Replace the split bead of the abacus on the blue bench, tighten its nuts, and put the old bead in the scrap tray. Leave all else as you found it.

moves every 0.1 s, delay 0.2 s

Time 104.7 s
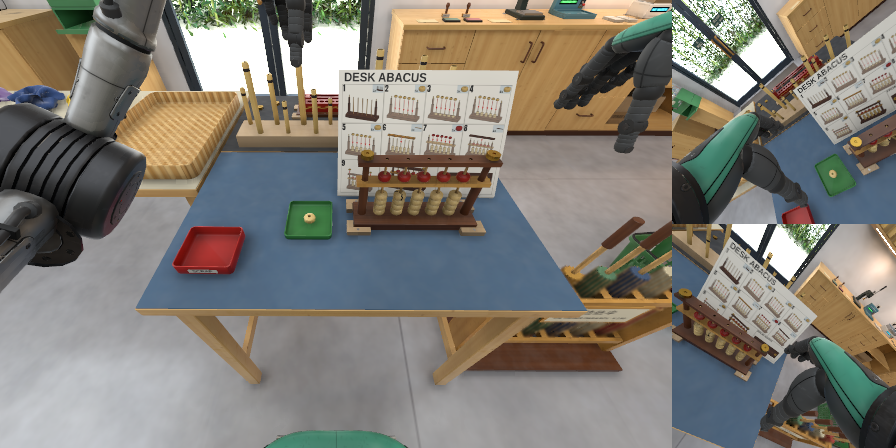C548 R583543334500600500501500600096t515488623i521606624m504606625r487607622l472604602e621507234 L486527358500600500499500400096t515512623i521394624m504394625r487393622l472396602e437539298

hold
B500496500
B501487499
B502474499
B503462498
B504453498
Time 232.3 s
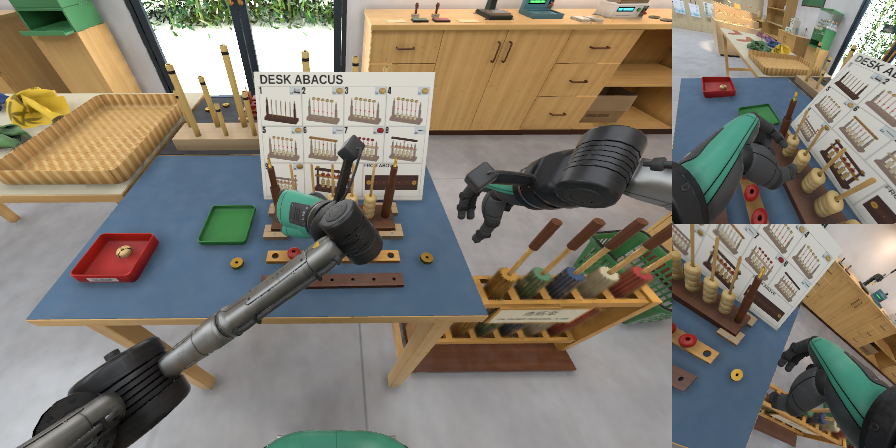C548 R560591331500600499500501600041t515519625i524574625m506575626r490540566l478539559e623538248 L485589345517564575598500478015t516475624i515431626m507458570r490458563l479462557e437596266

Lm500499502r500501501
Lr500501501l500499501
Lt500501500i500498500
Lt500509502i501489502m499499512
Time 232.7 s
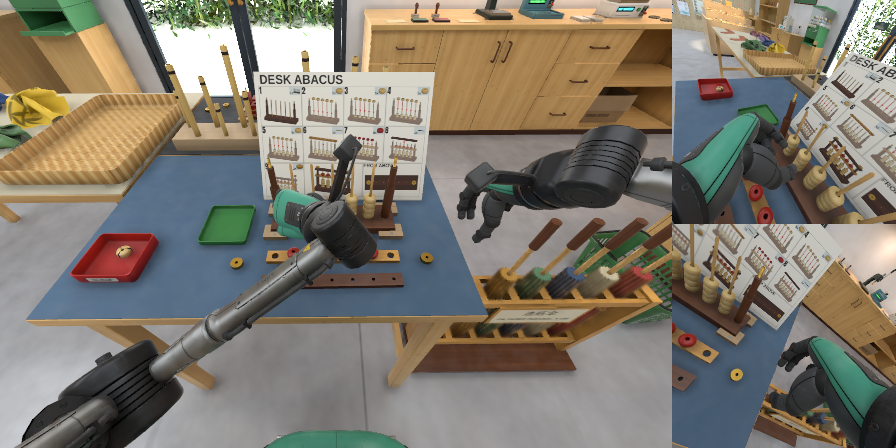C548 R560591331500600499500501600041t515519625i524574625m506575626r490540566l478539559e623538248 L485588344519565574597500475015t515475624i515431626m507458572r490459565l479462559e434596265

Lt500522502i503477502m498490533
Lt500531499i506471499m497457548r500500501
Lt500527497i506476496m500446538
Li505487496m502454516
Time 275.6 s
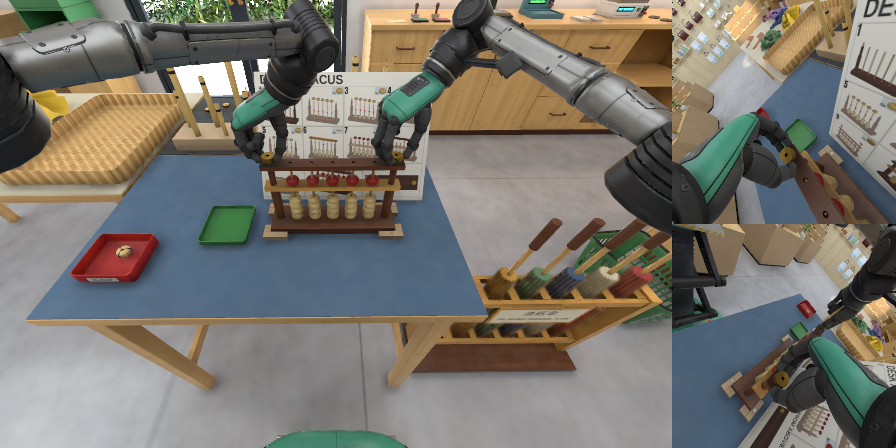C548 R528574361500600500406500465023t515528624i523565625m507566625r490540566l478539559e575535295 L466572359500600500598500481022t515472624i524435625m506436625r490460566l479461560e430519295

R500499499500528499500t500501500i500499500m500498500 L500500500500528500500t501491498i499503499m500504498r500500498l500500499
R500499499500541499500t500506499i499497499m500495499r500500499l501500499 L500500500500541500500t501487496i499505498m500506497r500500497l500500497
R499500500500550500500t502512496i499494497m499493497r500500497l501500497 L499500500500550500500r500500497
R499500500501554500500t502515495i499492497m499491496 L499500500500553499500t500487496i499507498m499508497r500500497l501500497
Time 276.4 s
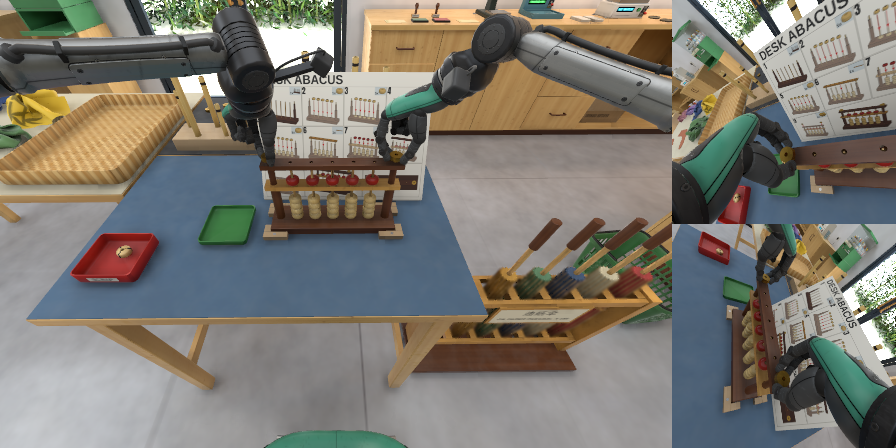C548 R527574361501600499423501564017t516531624i524562625m506565625r490540562l479539556e599535283 L466572359499600499531499405018t516470624i524437625m506437625r490460561l479461555e406519286

R500499501500555500500t501515495l500500498 L498500500500554499500r500499497l500500498
R500499501500555500500r500501497l500501498 L499500501500554499500
R501499501501555500500 L499500501500553499500
R501499501501555500500 L498500501500553499500r499499499l500499499
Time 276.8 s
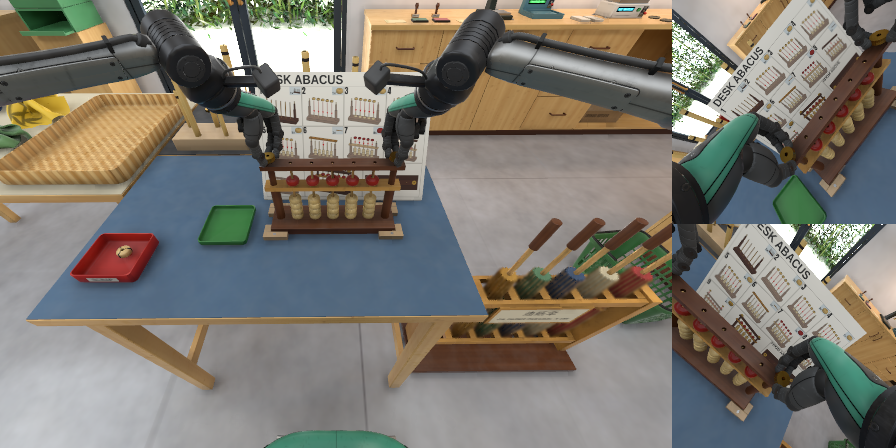C548 R527574361500600498490502599017t516531624i524562625m506565625r490540559l479539553e598530283 L466572359499600499456499410018t516470624i524437625m507437625r490460558l479460553e394525279

R500499501500555500500t500515495r500501499l500501499 L499500501500554500500
R500499501499554500500 L499500500499554500500
R500499501499554500500 L500500500499554499500t498485495i498509497r500499499l500499499
R500499501500548499500m500493497r499501499l500501499 L500499499499548499500
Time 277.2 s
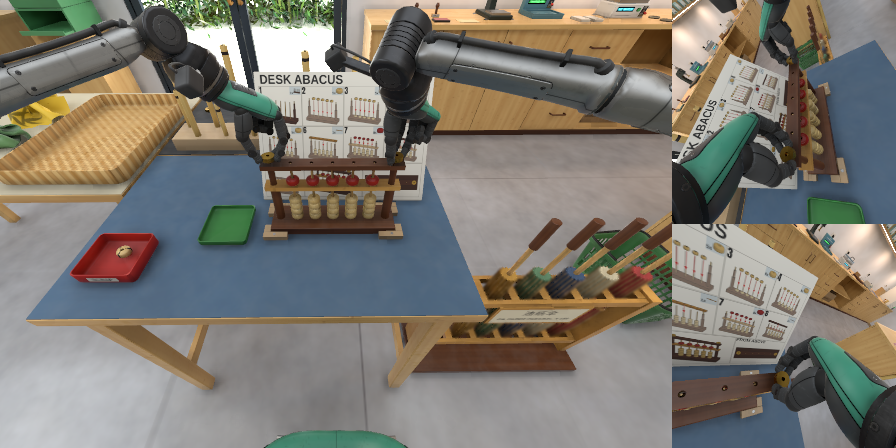C548 R527574361498600500563501577017t516531624i524561625m506564625r490541557l478541552e585528291 L466572359498600501406498467017t516469624i524437625m507437625r490459557l478459552e397532282

R500499500500538499500 L500499499499538499500
R500499499500523500500 L500499498499524500500
R500499499500510500500t501510497i499496499m500494498r500501499 L500499498499511500500
Rt502510497 L500499499
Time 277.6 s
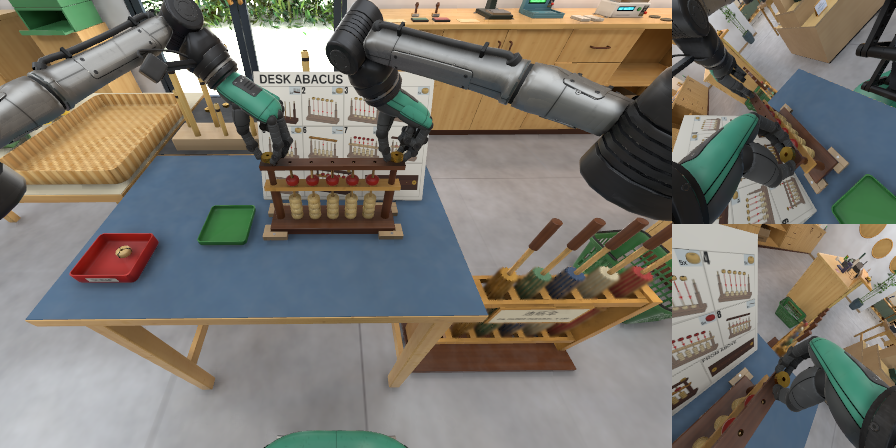C548 R527574361499600501597501525017t515531624i524561625m506565625r490542556l478542551e567530297 L466572359500600501404500528018t515470624i524437625m507437625r490458556l478458551e413535292

hold
Ri499496499e501495499 Lt500485496i499507498r500499500
R500498499500499500500t501505499i499498499m500497499 L500498499t500493498i499503499m500504498
R500497499t499500500i500500499m499500500 L500497499t500500499i500499500m500499500r500501500
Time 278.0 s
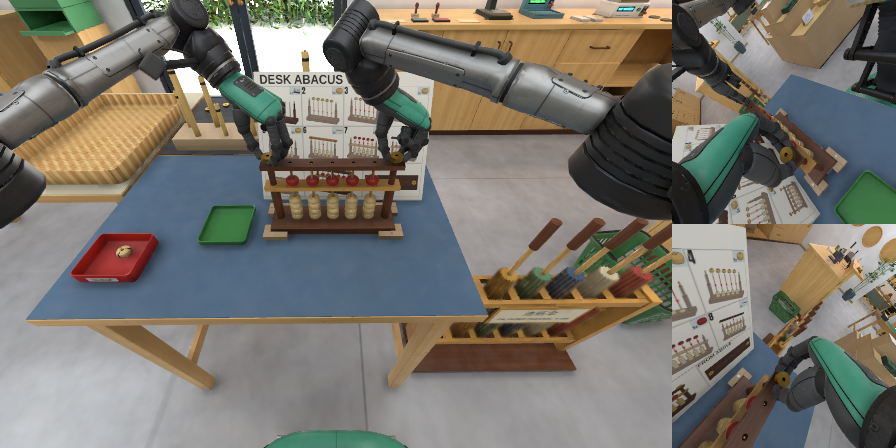C548 R527574362499600501598501521018t514530624i524561625m507565625r490543556l478542551e565530298 L466572359500600501406500533018t515470624i524437625m507437625r490458556l478458551e416535293

R500497499500499500500t500499500i500501500m500501500e501493499 L500497499500499500500t500501500r500501500
R500497499500499500500t500499500i500502500m500502500e502491498 L500497499500498500500t500501500i500499500m500499500
R500498498500492500500t500498500m501502500e508489497 L500498499500492500500t500502500i500498500m500498500
R500500498500481500500t500497500i500503500m500503500e517486495 L500499500500482500500t500503500i500497500m500497500
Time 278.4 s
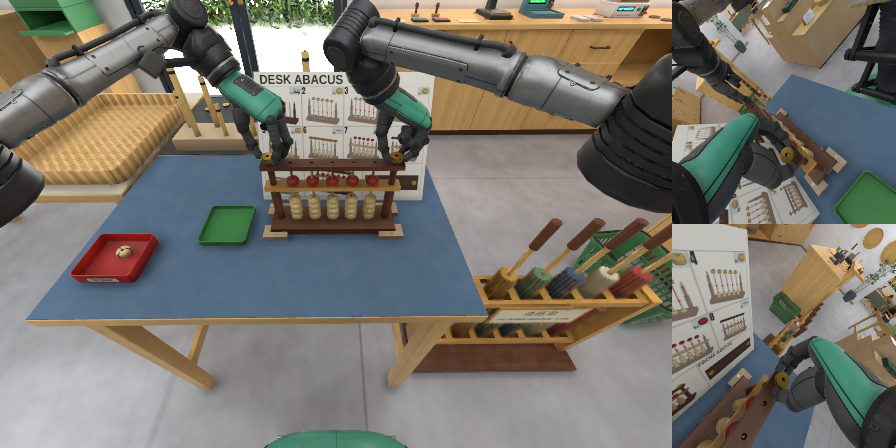C548 R527573362499600501597501522021t514529624i524563625m506567625r490543555l478542551e565528297 L466572359500600500405500532021t514472624i524435625m507435626r490458556l478458551e416535293

R500499499501467500500t500494500i500508500m500505500r500499502l500499501 L499500500500467500500t500506500i500494500m500493500r500502502l500501501e464500482
R500499498501454500500m500503500r500498506l501498505 L499500500500453500500r500501506l501502505
R500499498501447500500t501497500r500499504l500498504 L499499499501447500500t501503500r500501505l500501504
R501499498500446500500r500499507l501498506 L500499499501447499500l500501503e466489474
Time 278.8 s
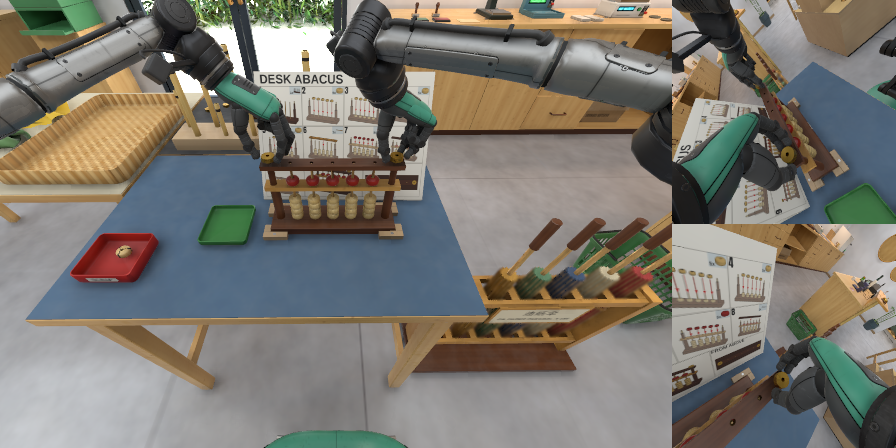C548 R527573361499600501584501554031t514524624i524569625m507571625r490542557l478541551e572523295 L466572359499600500400499498031t514476624i524431625m507430626r490460557l478459552e408535289

R501500499500448500500 L500499500501448499500i500499500r500500502l500500502
R501499499501449500500r500499504l501500504 L500500500501450499500r500500502
R500500499501450500500r500500502 L501500500501450499500r500500502l501500502
R500500500501449501500l500500501 L501499500501450500500m500501499r500500502
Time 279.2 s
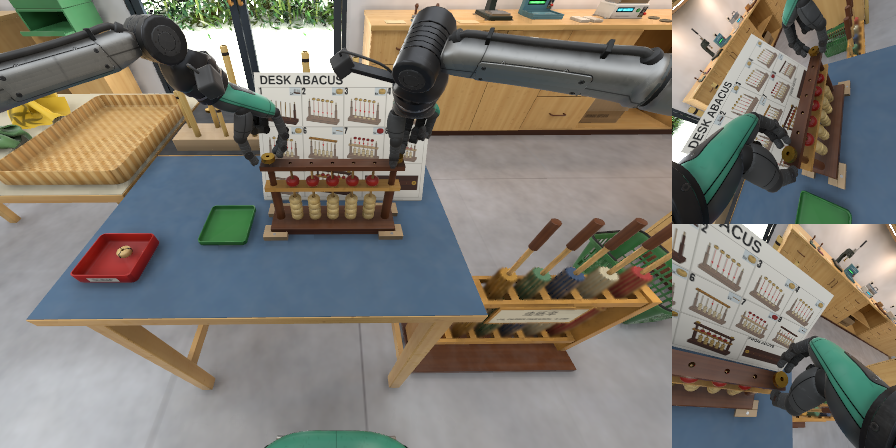C548 R527573361500600500524500597034t515522624i524572625m507572625r490540565l479539558e590524288 L465572359499600500429499430035t515478624i524429625m507427626r490460562l478460556e394531280

R501500500500449501500e518510487 L501499500500449500500r500500502l500500502e514485510
R502499501500449501500 L501500500500449501500r500500502
R501499501501450501500 L501500500500449501500l500500501
R501499501501450501500 L500500500500449501500
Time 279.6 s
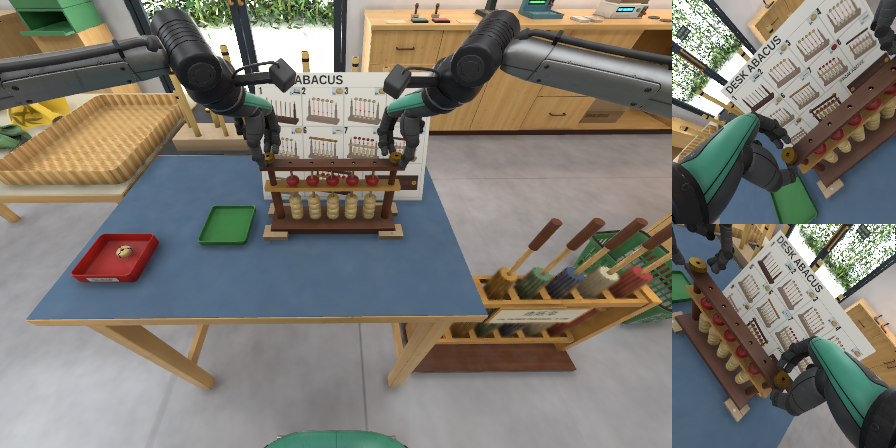C548 R527573360501600500453500588035t515522624i524572625m507572625r490540566l479539560e600529281 L466572359500600500493500400035t515478624i524428625m507428625r490460565l478460558e395525280

R501500501500449501500 L500499500500448501500e541492523
R501500501500447501500 L501499500500447501500l501501501
R501500501500445501500 L501499499499445501500e551494521
R501500500500448500500 L501500498499448501500e550491516
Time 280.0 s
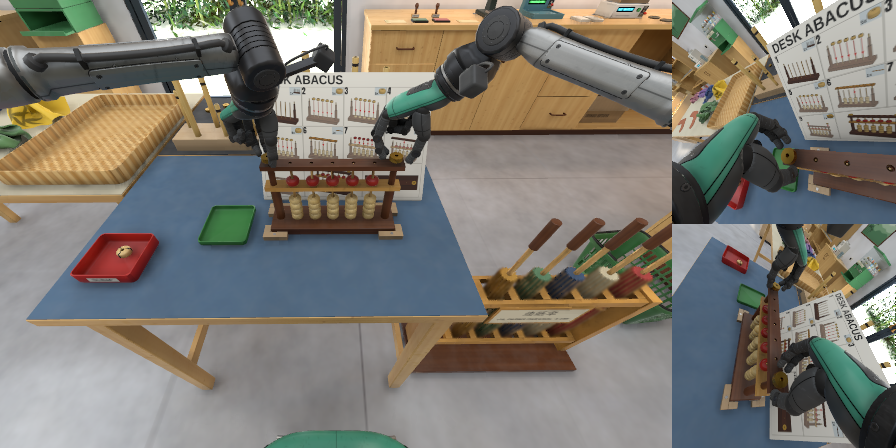C548 R528573361500600500406500534035t515522624i524572625m507572625r490540566l479539560e598534284 L466572359501600501562500421035t515478624i524428625m507428625r490460566l478460559e408522288

R500500500500458500500 L501499499499458502500e544487509
R500499499500472499500 L501498499500472501500e531490505
R500499499500487499500 L501497498500487501500
hold
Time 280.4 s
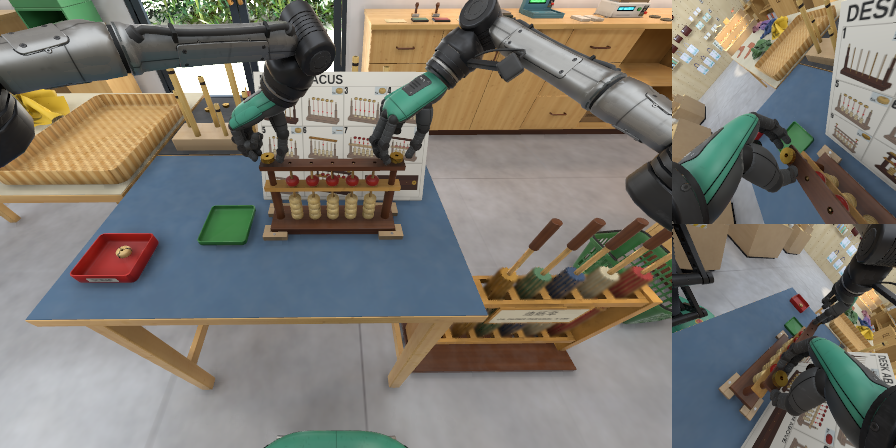C548 R528574361499600501405499469035t515522624i524572625m507572625r490540566l479539560e580536293 L466573359500600500597500476035t515478624i524428625m507428625r490460566l479461560e427519294

hold
L500500500
Rt500504501i500496501m500495500 L500501500t500496500i500505500m500504500
R500501499 L499502500
R500501499500501500500t500505500i500495500m500495500 L499502501500501500500i500505500m500504500
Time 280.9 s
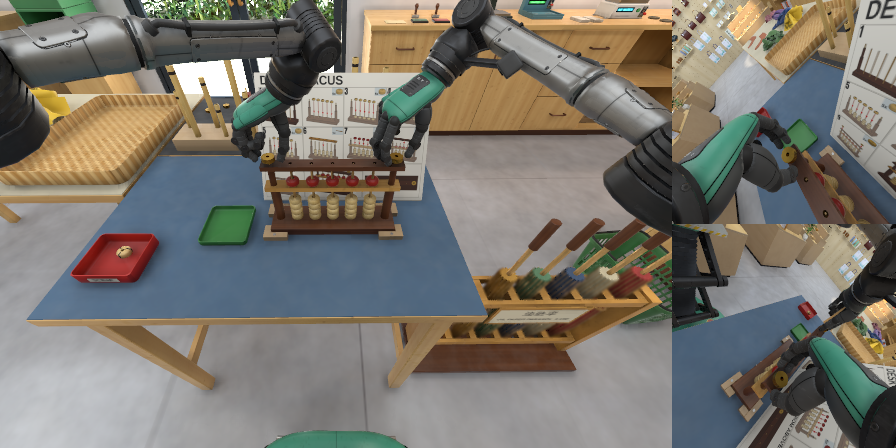C548 R528574361500600501407500463035t515522624i524572625m507572625r490540566l479539560e575535295 L466572359499600500598501482035t515478624i524428625m507428625r490460566l479461560e431518295

Rt500506500i500493500m500494500 Lt500497500i500505500m500504500
R500500500500501500500t500506500i500494500m500494500 L500500500500501499500t500497500i500505500m500504500
R500500500500501500500t500505500i500494500m500500499 L500500499500501499500t500497500i500505500m500504500
R500500500500507500500t500504499i499497499m499497499 L500500499500507500500t500497500i500505500m500504500
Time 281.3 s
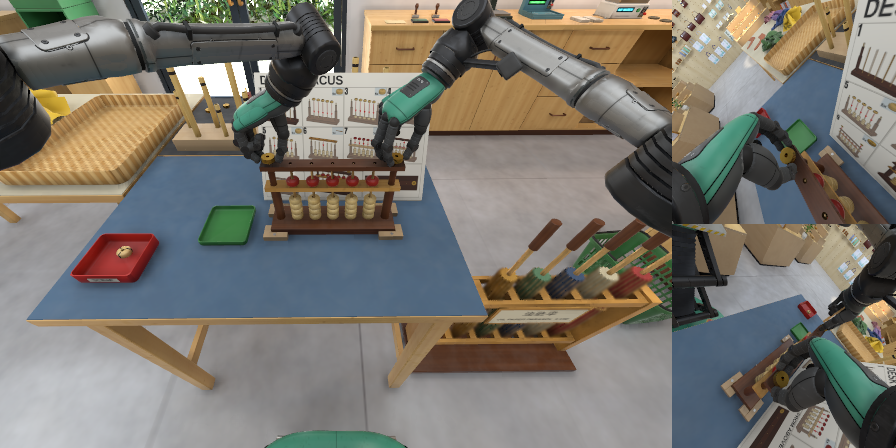C548 R528574361500600500407500464023t515528625i524566626m507566626r490540566l479539560e576535295 L466573359499600500598501481025t515474624i524435625m507434625r490460566l479461560e431518295

R500500500500517500500t501510497i499495498m499494498r500500499l500500499 L500500500500517500500t500501500i499501500m499500500
R500500500500529500500t501514496i499494498m499492498r500500497l501500497 L500500500500529500500t500494499i499503499m499502499r500500499l500500499
R500499500500542500500 L500500501499542500500t501488497i498506498m500504498r500500497l500500497
R499499499500551500500t501515495i498492498m500492497r500500497l501501497 L499499500499551500500t501483495i498509497m500507497l501500497
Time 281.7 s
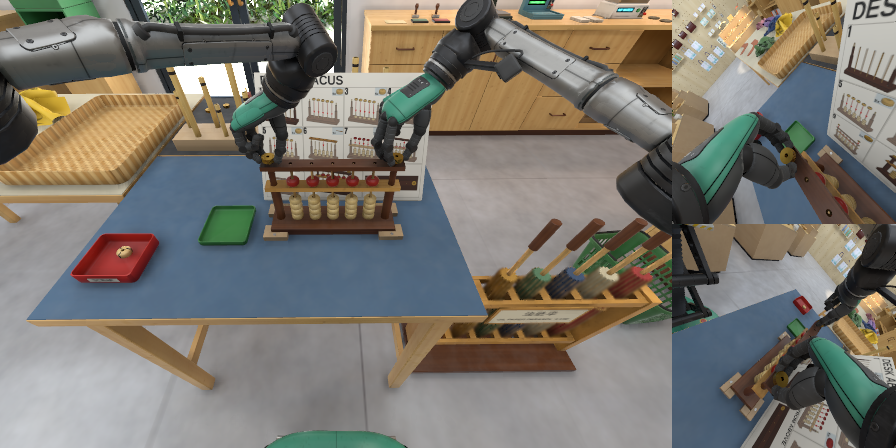C548 R528574361500600500403500475020t515529625i524563626m506565626r490540566l479539559e580536294 L466573359500600500595500470021t515473624i524438626m507437625r490460566l479461560e427518294

R499500499500554500500t501517494i498492497m500491496r500500497l501500497 L499499500500554499500r500500497
R499500499500554500500t501517494i498491497m500490496l500500498 L498499500500554499500t500484495i499510497m500507498r500500497l501499497
R499500500500554500500r500500497l500500498 L498499500500554500500r500500497
R499499500500555500500l500500498 L498500500500554500500r500500497l500500498
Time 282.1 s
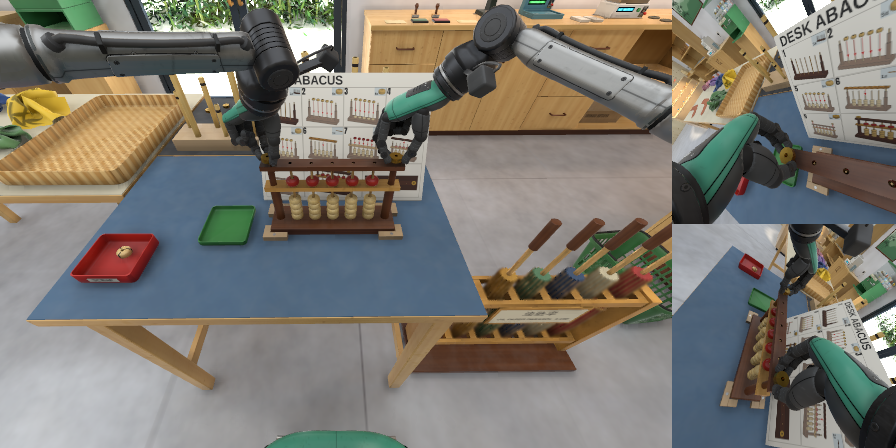C548 R528574361501600500409501541018t515531624i524562625m506564626r490540562l479540556e596536285 L466573359499600499556500417018t516471624i523438626m506438624r490460563l479461557e410517288

R499499500500555500500r500501497l500501498 L499499500499554499500r500500497l500500498
R499499501500555500500 L498499501499554499500
R500499501500555500500 L498499501500553499500
R500499501500555500500i499492498r500501499l500501499 L498500501500553499500r499499498l500499499
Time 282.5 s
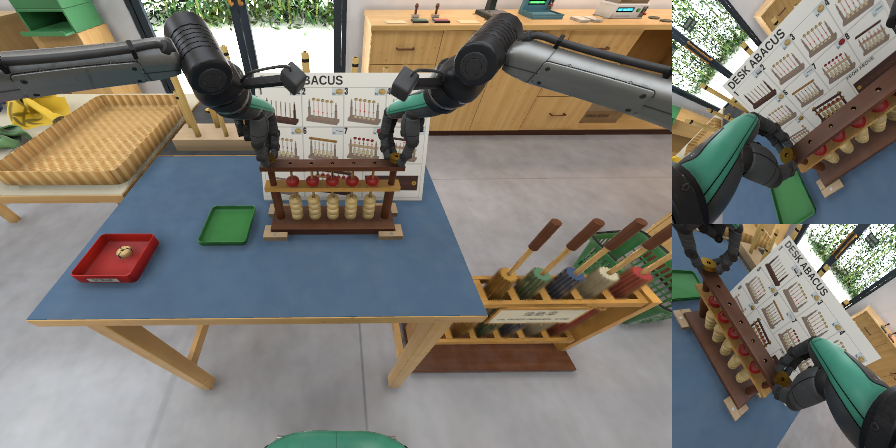C548 R527574360500600499463501593018t515531624i524562625m506564626r490540558l479540553e600532282 L466573359498600499481499402018t516471624i524438626m507438625r491460559l479461554e396523280

R500499501499555500500 L499500501500553500500
R500499501499555500500 L499499501499554500500
R500499501500554499500r499501499l500501499 L499500501499554500500t499485495r500498499l500499499
R500499501500554499500 L500500500499554499500
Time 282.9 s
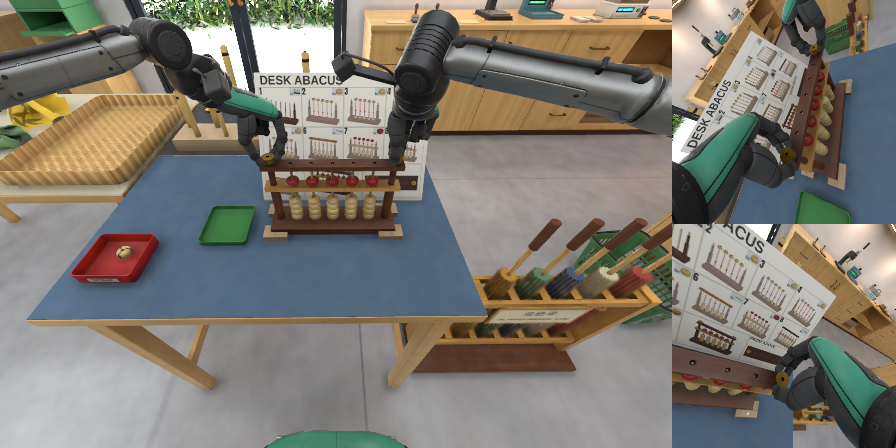C548 R527574361498600500539501592018t515530624i524561625m506564626r490542557l478541552e589529289 L466573359497600501418498443018t516471624i524438626m507438625r490460557l479460552e395530281

R500499500499547500500 L500499499499547499500
R500500499499536500500 L500499499499537500500
R500499499500522500500t502517495i498494497r500501500 L500499499499523500500
Rt502512496i498496498m500493497
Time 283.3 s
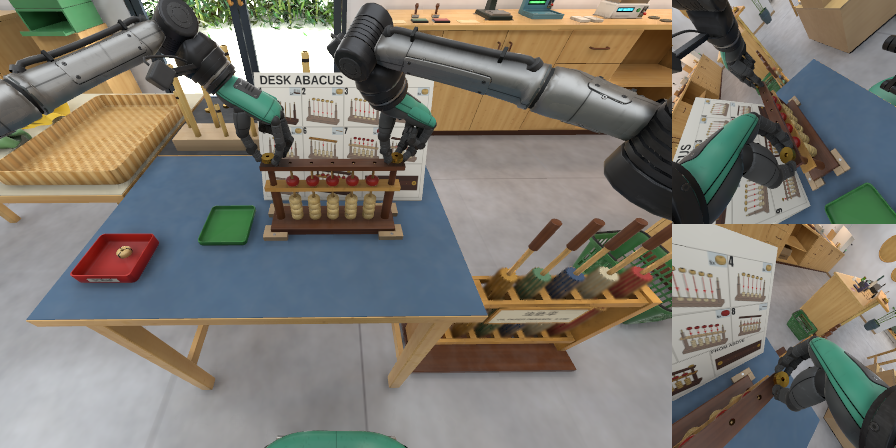C548 R527574361498600501591501541018t515530624i524561625m506564626r490542556l478542551e571531296 L466573359499600502401498513018t516470624i524438626m507438625r490458556l478459551e409534290

R499499499t502512497 L500499499
Ri499495499
R499499499500500500500t501511497m500493498e499494500 Lt499489497i498508497m499505498r500499499
Rt500505499i500497499m500497499e499492500 L500498499t499495499i499503499m500502499
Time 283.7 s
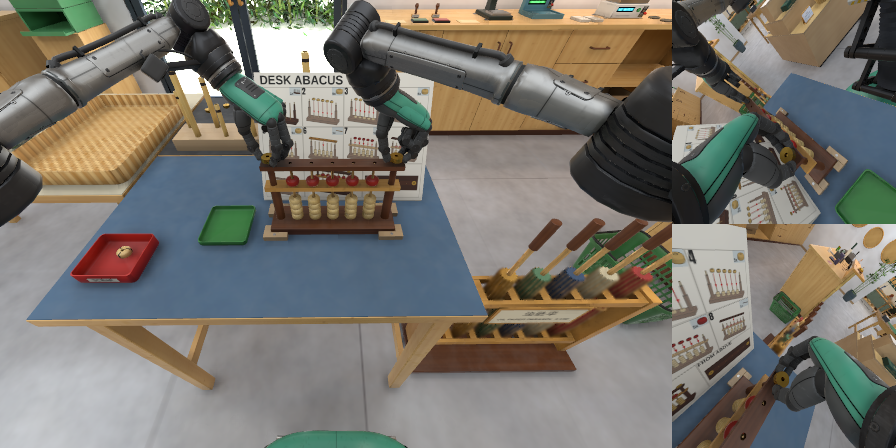C548 R527574361499600501598501522018t515530624i524562625m507565625r490543556l478542551e565531297 L466573359499600502406499533018t516471624i524438626m507438625r490458556l478459551e416534293

R499497499500499500500t500499500i500500499m499500500 L499496499t501500500i500499500m501500500r500501500
Rt500499500i500501500m500501500e501494499 L499496499500499500500t500501500m501499500r500501500
R500497500500498500500t500498500i499502500m500501500 Lt500501500i500499500m500499500
R500498499500491500500t500498500i499502500m500502500e508488497 L499498499500491500500t500502500i500498500m500498500
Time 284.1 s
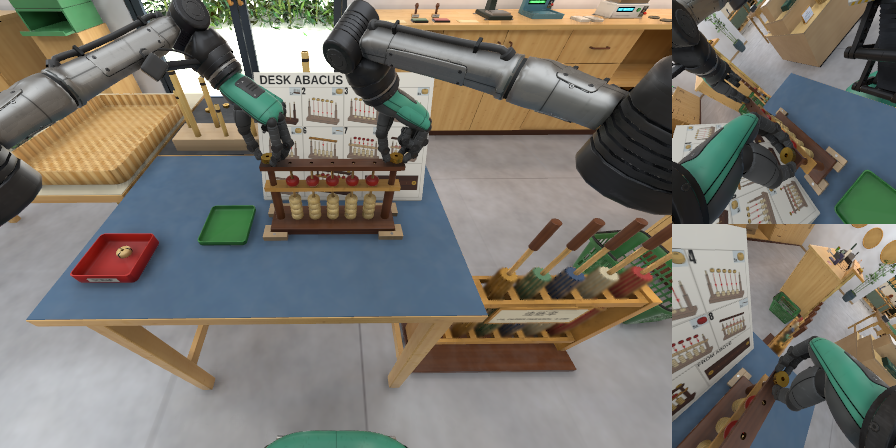C548 R527574361499600501597501522020t515530624i524563625m507566626r490543556l478542551e565528297 L466572359499600501406499533020t515472624i524437626m507437625r490457556l478459551e416534293

R500500499500480500500t500496500i500504500m500503499e518484494 L499499500500480500500t500503500i500496500m500496500
R500500499500466500500t500494500i500506500m500506499r500498503l500498503 L498500500500465500500t500506500i500492500m500493500r500502503l500500503e463499481
R500499499500453500500m500504500r500499503l500499503 L499500500501453499500t500504500r500501506l500501503
R501499498501447500500i500503500m500502500r500498506l501498505 L500500499501447499500m499497500r500501504l501502506
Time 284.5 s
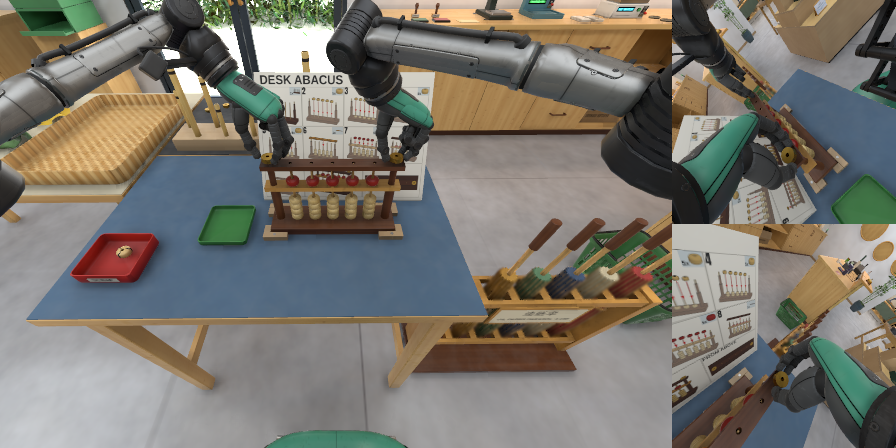C548 R527573361499600501593501536026t515527624i524566625m506568626r490543556l478542551e569524296 L466572359499600501402498519025t516474624i524434626m507434625r490458556l478459551e411534291

R501499498501447500500r500500504l501499503 L501499499501447499500r500500502e470489477
R501500498501449500500i500501500r500500504 L501499499501449498500r500499504l500500503
R501499499501450500500r500500502l500500502 L500499500501450498500l500500502
R500499500500450500500r500500502 L500500500500450499500
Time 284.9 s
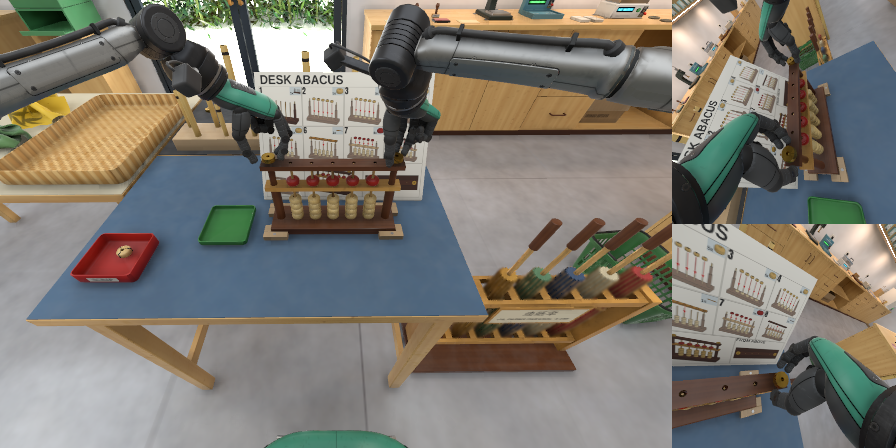C548 R527573361499600500547500588035t515522624i524571625m506572625r490541562l478540556e586523290 L465572359498600500413498450035t515478624i524428626m506428625r490460561l479461557e396532281

R501500500500449501500r500500502l500500502 L501499500500449500500r500500502e506484503
R501500500500448501500e518510487 L502500500500449500500r500501501l500500501
R502499500501449501500r500499501l501500501 L501500500501449501500
R501498501501450501500r500499501l501500501 L501499500500450501500r500501501
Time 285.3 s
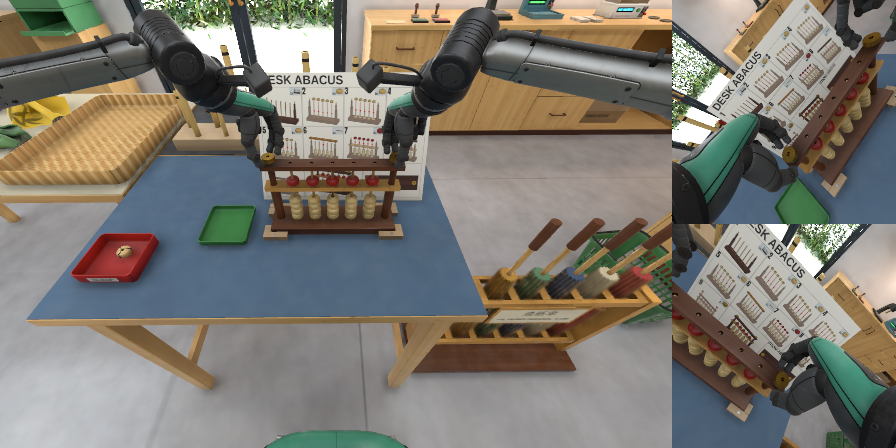C548 R527573360501600499477501597035t515522624i524572625m506572625r490541565l478540558e599527283 L466572359499600500468500405035t515478624i524428626m506428625r490459565l479461559e394526279

R501500501500450501500 L500500500500449501500e536490522
R501500501499449501500 L500500500500448501500
R501500501499447501500 L501500500500447501500
R501500501500445501500 L502500499499445501500e550500521
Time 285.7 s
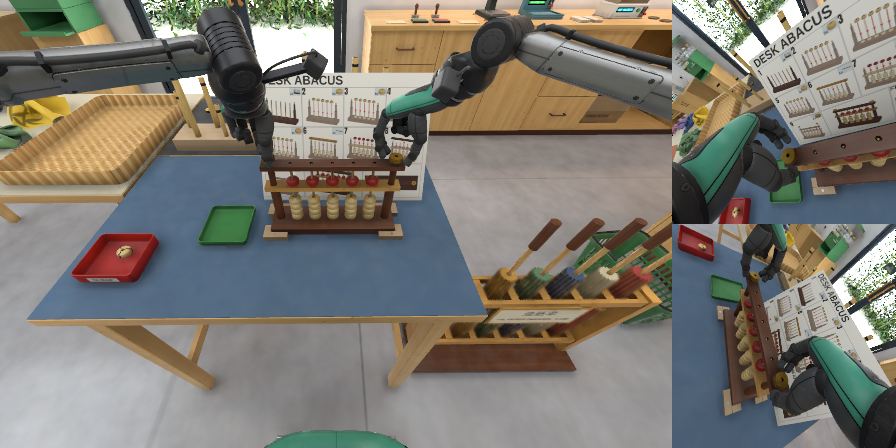C548 R527573361501600500418501558035t515522624i524572625m506572625r490540566l479539559e599533283 L466572359500600500539500408035t516478624i524428626m506428625r490460566l478460560e405522286

R500500500500449501500 L501500498499449501500e549494516
R500500500500460500500 L501499498499459501500e541490509
R500499499500474500500 L501498498500474501500e529491505
R500499499500488499500 L501498498500488501500
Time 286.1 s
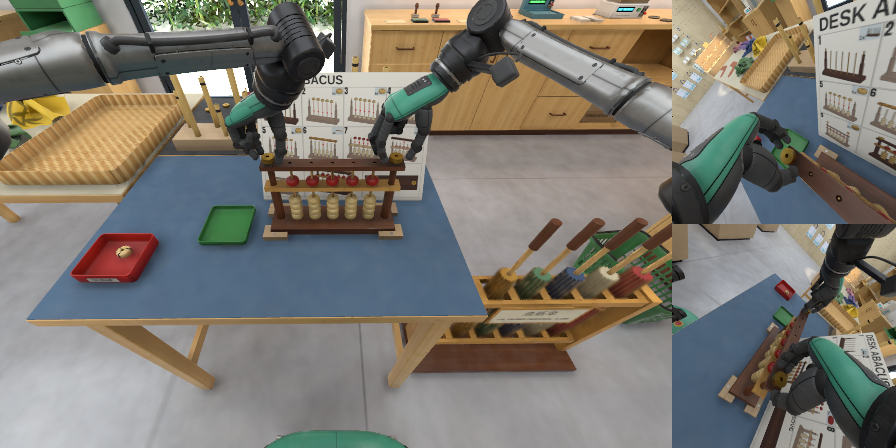C548 R528573360500600500401500486035t515522624i524572625m506572625r490540566l479539559e584536292 L466572359500600500591500459035t516478624i524428626m506428625r490460566l478460560e423520294

hold
hold
hold
Rt500505500i500495500m500495500 Lt499496501i499507500m500505500
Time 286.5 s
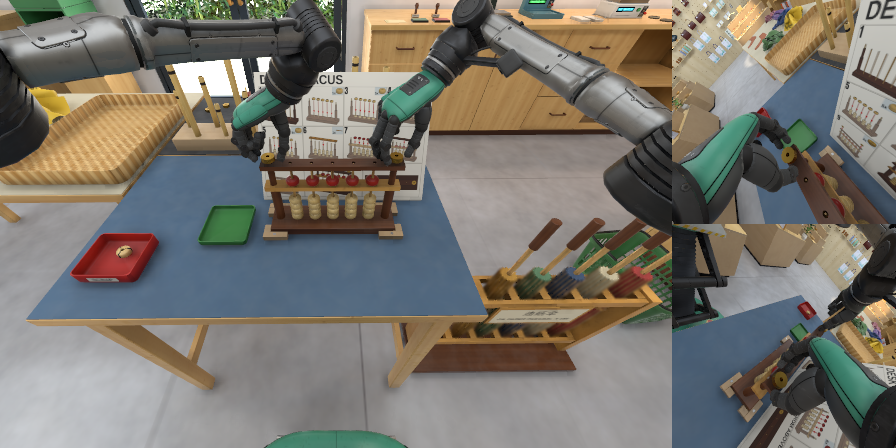C548 R528573361500600500407500463035t515522624i524572625m506572625r490540566l479539559e575535296 L466572359499600500598501482035t516478624i524428626m506428625r490460566l478460560e431518295

R501501500 L500501500
R501502500500501500500t500505500i500495500m500495500 L500501499500501500500t500495500i500507500m500505500
Rt500504500i500495500m500495500 Lt500494500i500507500m500505500
R500500500500501500500t500504500i500495500m500495500 L500500500500502499500t500494500i500502500m500505500
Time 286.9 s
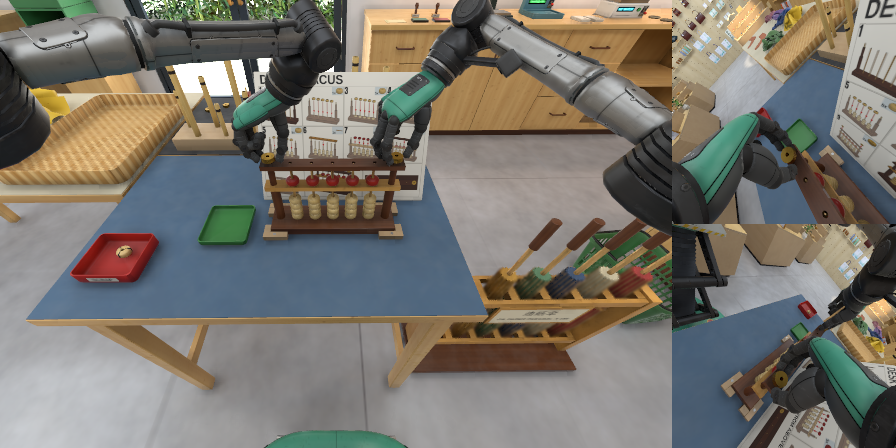C548 R528574361501600500407500464027t515526624i524567625m506568625r490540566l479539559e575535295 L466572359499600500598501482027t515475625i523434626m506433626r490460566l478460560e431518295

R500500499500502500500t500504500i500497500m500499500 L500500500t500495500i500501499m500506500
R501500500500508500500t500502499m500498499 L500500500500507500500t500496499i499506499m500502499
R501500500500517500500t501508498i499496499m500495498r500500498l500500499 L500500500499517500500t501490497i499509498m500504498r500499498l501500498
R500500500500531500500t502514496i499493498m499492497r500500497l500500497 L500500500499531500500t501486495i499510497m500505497r500500497
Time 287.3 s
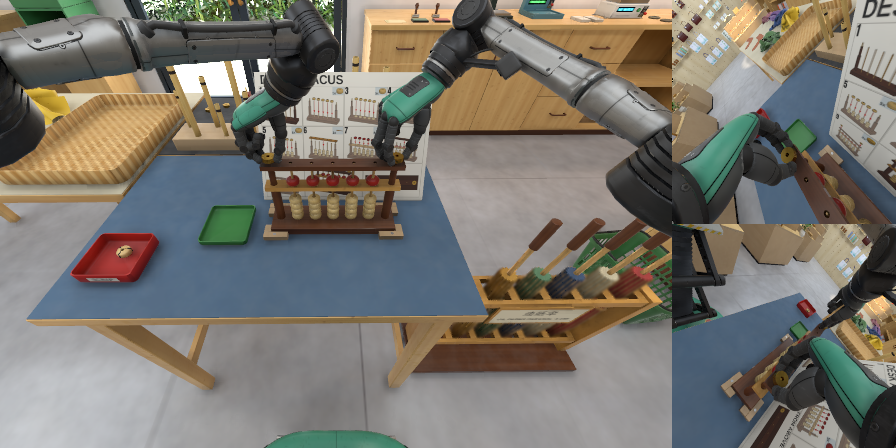C548 R528574361500600500406500467021t515529625i524564626m506565626r490540566l479539559e576535295 L466572359500600500598500479020t515471625i524436626m506437626r490460566l478460560e430518295

R500499499500544500500t502516495i498491497m499491497r500500497 L499500500500544500500t501487496r500500497l501500497
R500499499500552500500t502516495i498490497m499491497r500500497l501500498 L499499500500551500500r500500497
R499500499500554500500m500491497r500500497l501501498 L499499500500553499500t501486496m500505498r500500497l500500498
R499499500500555500500r500500497l501501498 L499500500499554499500t501483495i498509498m500506498r500500497l500500498
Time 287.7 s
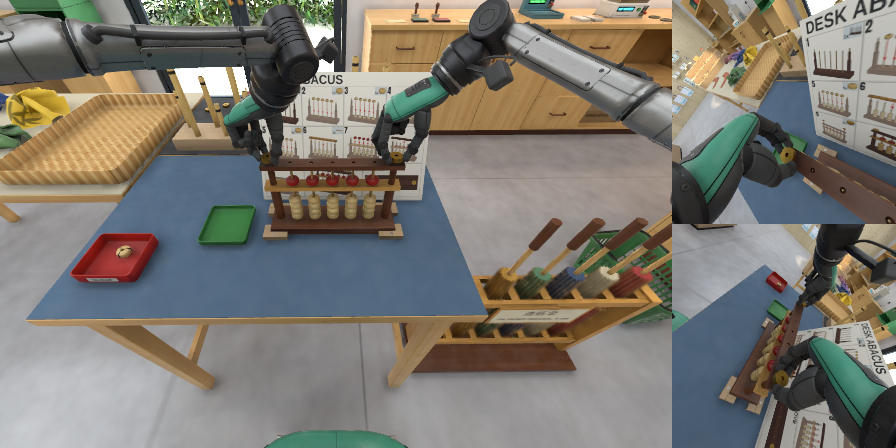C548 R528574361501600500401501515018t515531624i524564625m506564625r490540563l479540557e589537290 L466573359499600500576500435018t515471624i525438626m506438625r491460563l479460557e419517292

R499499500500555500500i499491497r500500497l500500498 L499500500499554499500t502482494i498510497m500507497r500500497l500500498
R499500500500554500500r500501497l500500498 L499500500500554499500i498511497r500500497l500499498
R499500500501554499500 L499499500500554499500l500499498
R499499500501555499500r500501498l500501498 L499499500499554499500t501483495r499499498l500499498
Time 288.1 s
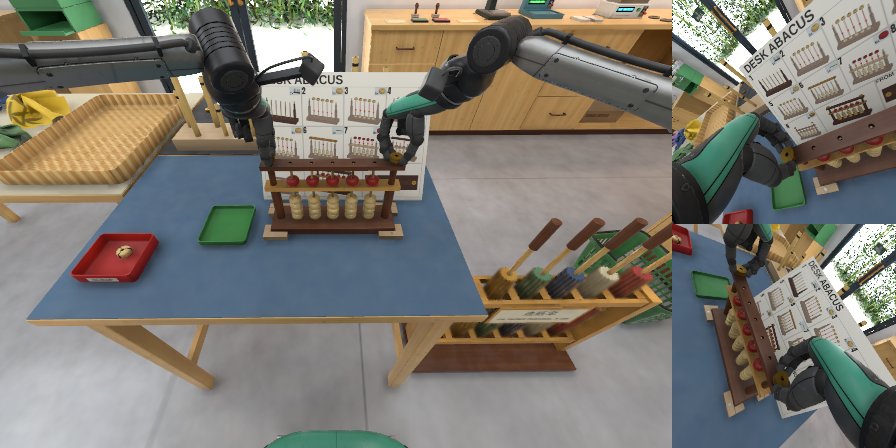C548 R528574361501600499440501580018t515530624i524563625m506564625r490540560l479540554e600534282 L466572359499600499509499400017t516470624i525438626m506438625r491460560l479460554e402520284

R499499500500555499500 L499500501499554499500
R499500501500555500500 L499500501500554499500
R499499501500554499500r500501499l500501499 L499499501500554499500r500499499l500499499
R500499501500554499500 L499500501499554500500
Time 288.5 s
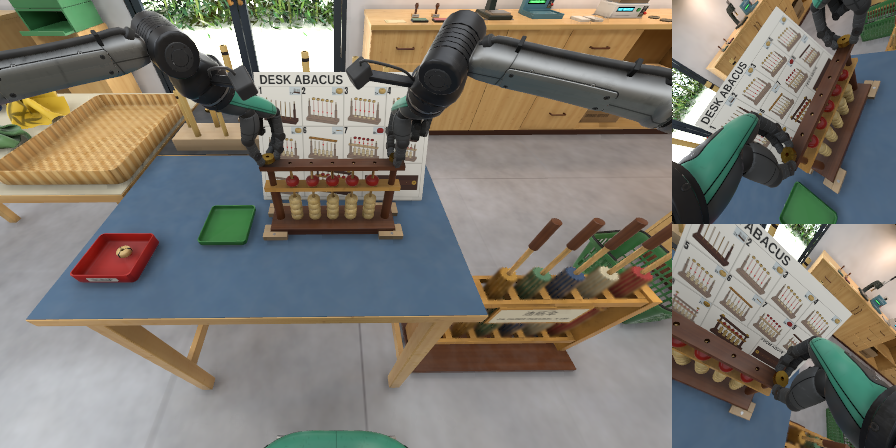C548 R527574361499600499514501599018t515530624i524563625m506563625r490541557l479541552e596530285 L466572359498600499436498423017t516470624i525438626m506438625r490459557l478459552e394526279

R500499501499555499500 L500500500499554500500
R500499501499554499500t502517495m500493497r499501499 L500499499499553499500i497512496r500498499
R500499501499546499500 L500499499499546499500
R500499500499536500500 L500499499499536500500
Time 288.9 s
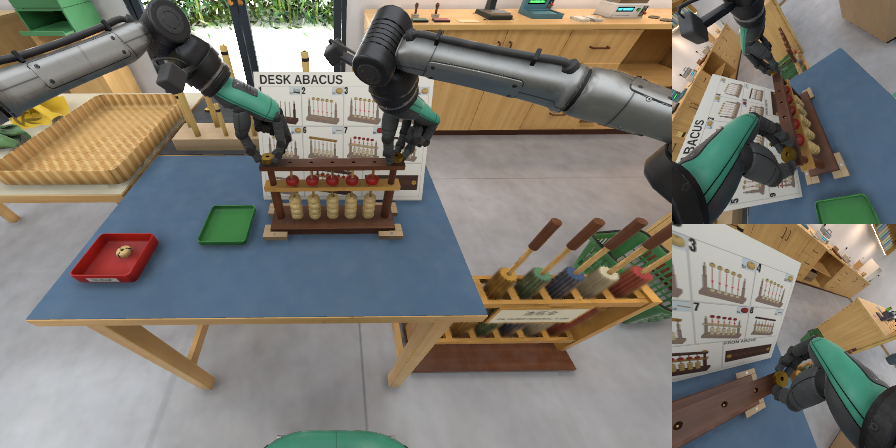C548 R527574361498600500579501561018t515530624i524562625m506563625r490542556l478542551e579529294 L466572359498600502401498490017t516470624i525437626m506438625r490458557l478458551e401533285

R500499499500522500500 L500499498499521500500t501485496i498511497m500507498
Lt501488496i498509497m500505498
hold
L499499499500500501500t501486496i498510497m500506498
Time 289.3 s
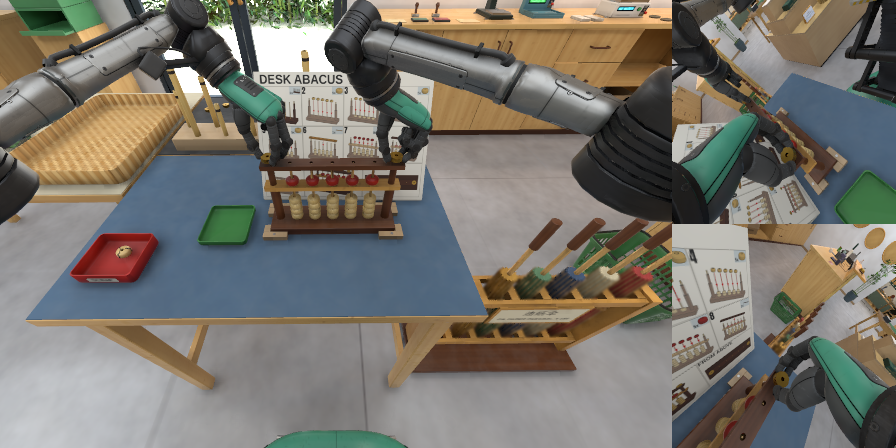C548 R527574361499600501598501522018t514530624i524562625m506563625r490543556l478542551e565531297 L466572359500600501406499533017t515470624i524438626m506438625r490457556l478458551e415534293

R500499500499500500500t503515496i499494499m500493498e498494500 Lt501487496i499509497m500505498
R499498500t501506498i499498499m500497499e498492499 Lt501495499i500504499m500502499
R499497500499499500500t500499500i500501500m500501500e499492499 L499498500t500501500i500499500m500499500
R499497499e500493499 L499498500500499500500
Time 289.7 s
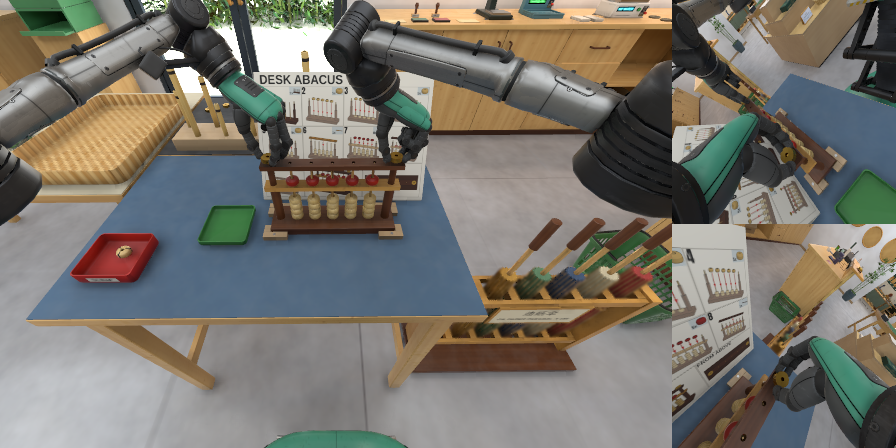C548 R527574362499600501598501521018t514529624i524562625m506563625r490543556l478542551e565530297 L466572359499600501406499533018t514470624i525438626m506437625r490457556l478458551e416534293

R499497499500498500500t500499500i500501500m500502500e501493499 L499498499500498500500t500502500i499499500m500499500
R499498499500490500500t500498500i500502500m500502500e508488497 L499498499500489500500t500503500i499499500m500498500
R499499499500479500500t500496500i500505500m500504500r500500501e519487494 L499499500500478500500t500505500i499496499m500496499
R500500498500464500500t501494500i500507500m500506499r500498503l500500503 L499500501500464500500t500506500i499491499m500492499r500501502l500500503
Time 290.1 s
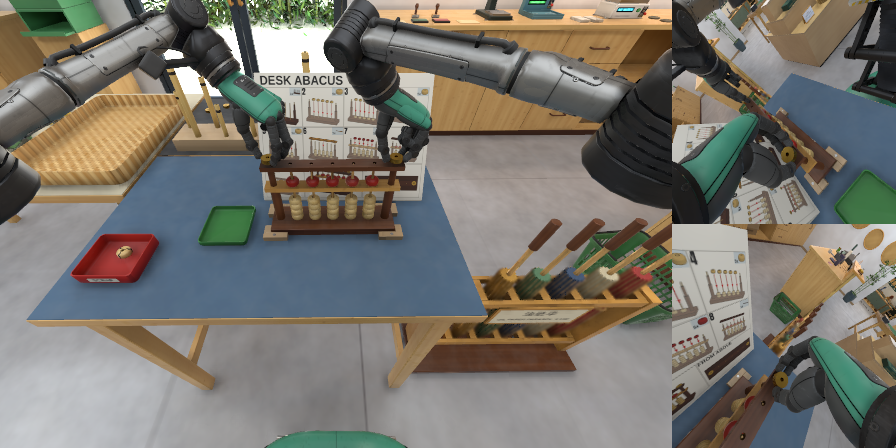C548 R527573362499600501597501524023t513528624i524564625m506566626r490543556l478542551e565527297 L466572359499600501405499531022t514472624i524435626m506435626r490457556l478458551e416534293

R500499498500452500500m500504500r500498506l501498505e544493486 L499500501500452499500i499492499m500494500r500502506l500502505e457497474
R501499498500447500500t501498500m500502500r500499504l501498506 L500500500501447499500t501502500i500497499m500498500r500501504l501503504
R501499498501447500500r500500502 L501499498501447499500i500501500r500503504l501502504
R500500498501448500500t501500500r500500502l500500502 L501499499501448499500m500501500r500502504l501501503
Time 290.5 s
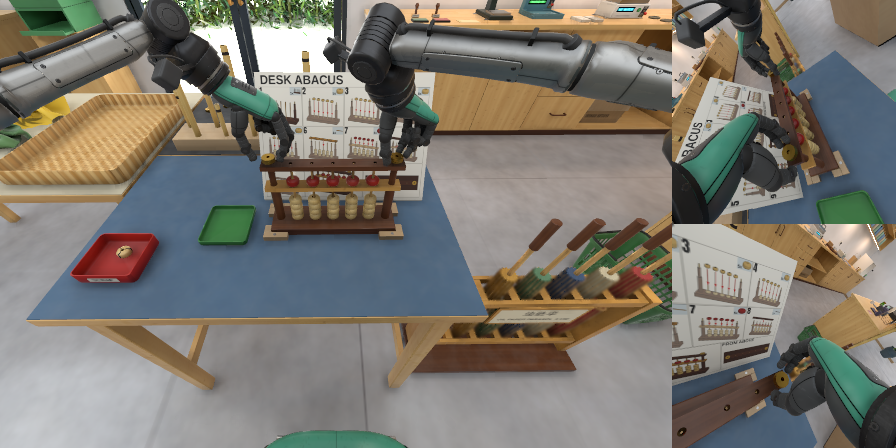C548 R527573361499600500570501572035t514522624i524571625m506572625r490541561l479541555e577523293 L465572359498600500403498475036t514478624i523426625m506427625r490459560l478460555e403534286

R500500499500449501500l500500502 L501499500501450499500e488482487
R500499500500450501500r500500502l500499502 L501499500501450499500l500500502
R501499500500449501500r500500502 L501499499501449499500r500499501
R501500500500448501500r500500502 L502500499501449500500r500499501
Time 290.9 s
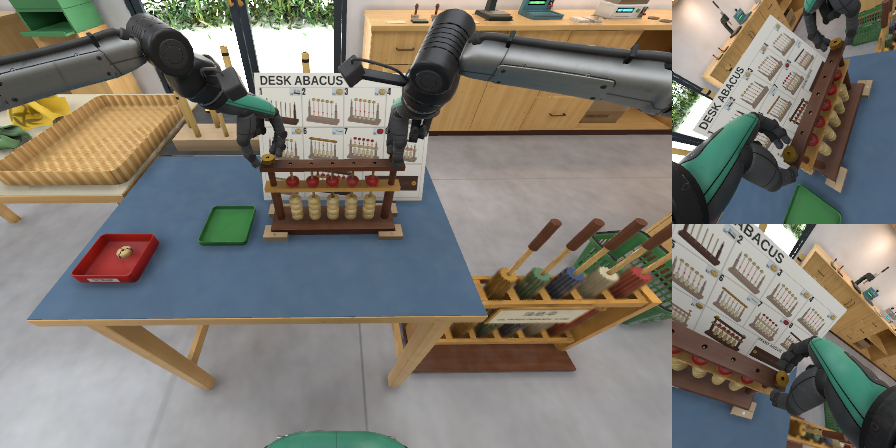C548 R527573361500600499503501600035t515522624i524571625m506572625r490541563l478540558e594525286 L465572359499600500445499417035t515478624i523428625m506428625r490461564l479461559e393529279

R502500501500449501500r500500502 L501500501501449501500r500499501e523489517
R502500501500450502500 L501500501500450501500
R502500501500450502500e490513509 L500500500500449501500e536490522
R501499501500449501500 L501499500500448501500
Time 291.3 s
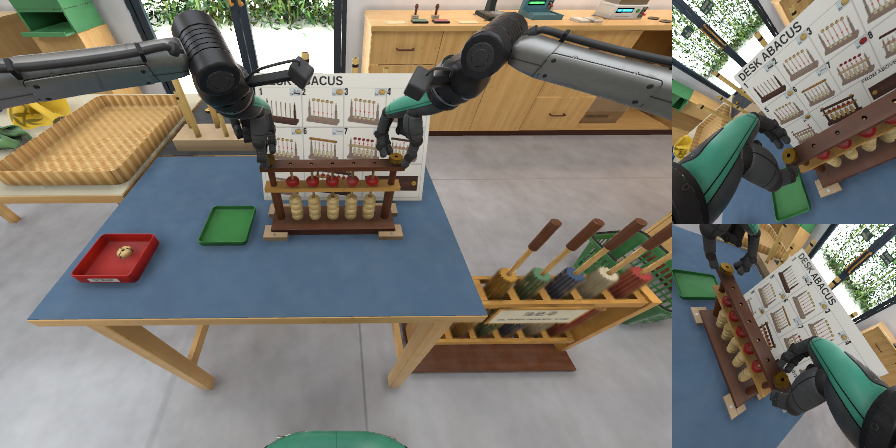C548 R527573360501600499435501576035t515522624i524571625m506572625r490540566l478539559e601530281 L465572359500600501515501401035t515478624i523428625m506428625r490460565l479461560e398524282

R500498500500447501500 L501499499500447501500
R500501500499444501500 L501501498499445501500e551498521
R500500501500450501500 L501500499499450501500e549492515
R500500500500461501500 L502499499499461501500e542488509
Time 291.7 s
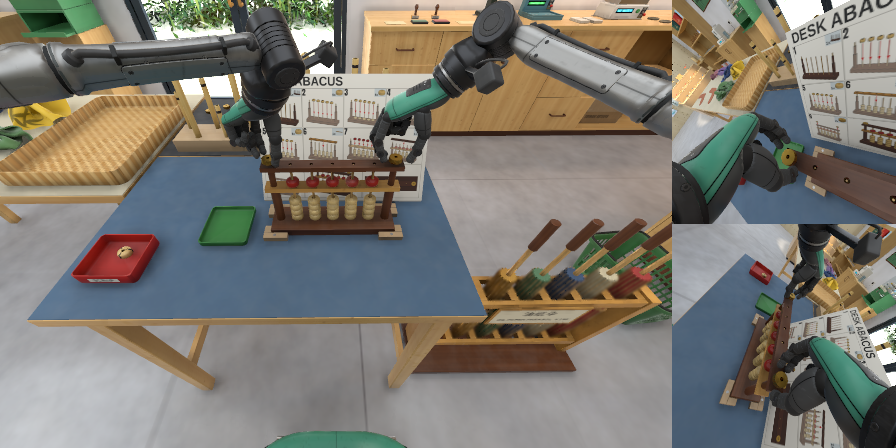C548 R528574361501600500401501512035t515522624i524571625m506572625r490540566l478539559e593535287 L466572359500600501578500437035t515478624i523428625m506428625r490460566l479461560e414522291

R501498499500476500500e468491512 L502498498500475501500
R500499498499489499500 L501498498
hold
hold
